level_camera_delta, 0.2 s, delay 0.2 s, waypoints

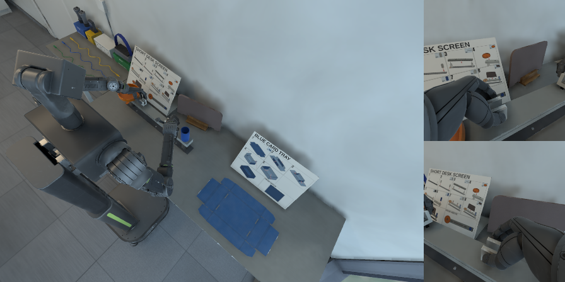R -139 1087 713, -45 83 35, 58 -3 81, 24, tips 14 19 105, 18 55 105, 4 55 106, -10 54 102, -24 50 92. L -309 1084 851, 45 81 -37, -66 2 -75, 24, tips 12 -19 105, 17 -56 105, 3 -56 105, -10 -56 102, -24 -52 92. Base. Camera 1251, 10 87 47, 99 -12 0

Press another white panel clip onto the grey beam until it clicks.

R500509501501500501486t501522493i499489497m500492497r500496499l500501500 L500512500500500501486t501479494i500511497m501505499r500503499l500499500 B500500500
